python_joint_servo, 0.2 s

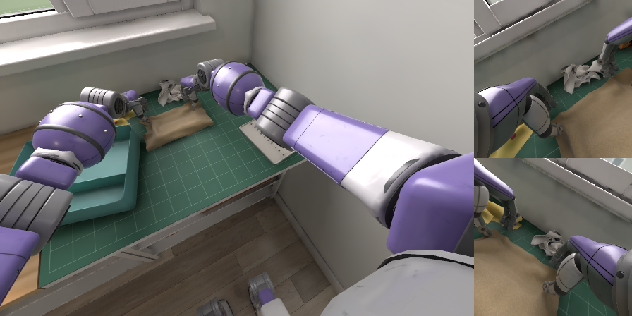R joints 85 8 -43 34 47 -38 -1, 746 -86 35, 13 16 -98, 96 24 17, 35, tips 15 22 124, 21 72 126, 4 72 125, -13 72 122. L joints 84 10 -51 42 33 -39 30, 746 81 36, 17 -16 -97, -98 4 -18, 35, tips 15 -22 124, 21 -72 125, 4 -72 125, -12 -72 122. Torso joints 431. Base. Head -23 56. Camera 151 -28 500, 51 -22 -83, -40 -92 0
right.servo_j([1.490, 0.137, -0.745, 0.599, 0.824, -0.666, -0.013])
right.gripper.move(0.035)
right.move_thumb(0.015, 0.022, 0.124)
right.move_index(0.021, 0.072, 0.126)
right.move_middle(0.004, 0.072, 0.125)
right.move_ring(-0.013, 0.072, 0.122)
left.servo_j([1.474, 0.171, -0.899, 0.732, 0.582, -0.682, 0.518])
left.gripper.move(0.035)
left.move_thumb(0.015, -0.022, 0.124)
left.move_index(0.021, -0.072, 0.125)
left.move_middle(0.004, -0.072, 0.125)
left.move_ring(-0.012, -0.072, 0.122)
torso.move(0.431)
base.move(0.000, 0.000, 0.000)
head.move(-0.409, 0.983)

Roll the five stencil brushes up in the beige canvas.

right.servo_j([1.500, 0.152, -0.748, 0.651, 0.800, -0.712, 0.028])
right.gripper.move(0.036)
right.move_thumb(0.015, 0.021, 0.124)
right.move_ring(-0.012, 0.072, 0.122)
left.servo_j([1.496, 0.176, -0.889, 0.747, 0.603, -0.725, 0.505])
left.move_index(0.021, -0.073, 0.125)
left.move_middle(0.004, -0.073, 0.125)
left.move_ring(-0.012, -0.072, 0.121)
